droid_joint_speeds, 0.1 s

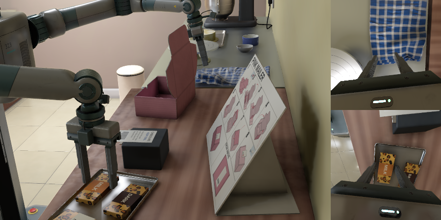R joints 114 61 -122 86 -78 80 -58, 615 -514 28, 0 0 -100, 98 -20 0, 70. L joints 101 49 -103 68 -87 78 -154, 761 474 61, 21 3 -98, 13 -99 0, 64. Torso joints 651. Base. Camera 1027 -1434 619, -22 90 -38, 98 21 -6

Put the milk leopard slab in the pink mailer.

[-0.01, 0.00, 0.00, -0.01, 0.00, -0.01, -0.01, 0.45, 0.00, 0.00, 0.00, 0.00, 0.00, 0.00, 0.00, 0.50, 0.000, 0.000, 0.000, 0.00]
